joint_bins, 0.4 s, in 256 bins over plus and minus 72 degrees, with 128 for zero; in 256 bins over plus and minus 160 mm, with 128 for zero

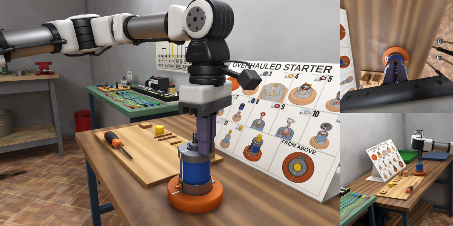R joints -7 100 89 102 80 88 -7, 600 -353 123, 0 -1 -100, -100 -3 0, 8. Torso joints 608. Camera 241 -568 298, 74 63 -25, 64 -77 -2

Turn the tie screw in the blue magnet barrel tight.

127 125 125 131 131 131 211 53 128
